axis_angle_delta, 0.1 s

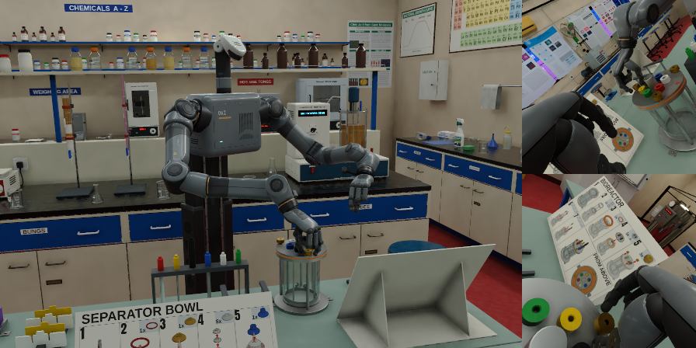R 650 -117 213, 0 0 -100, 98 21 0, 18, tips 17 22 123, 26 70 125, 6 43 75, -13 40 67. L 590 185 281, 17 -30 -94, -47 81 -35, 19, tips 16 -22 123, 26 -71 125, 6 -44 74, -13 -41 66. Base. Camera 1611 -1080 730, -76 62 -20, 63 77 -2

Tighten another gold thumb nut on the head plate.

right position: 0.0 0.0 0.0; rotation: 0.00 -0.11 0.99 4.5; gripper: 1.4; thumb: 0.0 0.4 -0.1; index: 0.0 -0.5 -0.1; middle: 0.0 0.0 0.0; ring: 0.0 0.0 0.0
left position: 0.0 0.0 0.0; thumb: 0.0 0.0 0.0; index: 0.0 0.0 0.0; middle: 0.0 0.0 -0.1; ring: 0.0 0.0 0.0
base: 0.0 0.0 0.0
